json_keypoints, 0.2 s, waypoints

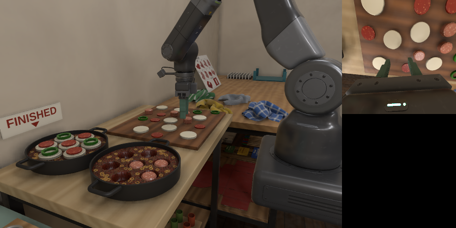R 448 -150 75, 0 1 -100, 21 -98 -1, 49. Base. Camera 140 616 320, 41 -87 -29, -91 -42 -1
{"arm": {"points": [447.7, -151.5, 195.0, 440.2, -116.6, 75.3, 455.1, -184.2, 74.7]}, "base": [0.0, 0.0, 0.000]}

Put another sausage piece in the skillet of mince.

{"arm": {"points": [456.6, -194.8, 190.8, 449.2, -160.8, 70.8, 464.1, -228.5, 70.8]}, "base": [-0.1, 0.1, 0.000]}
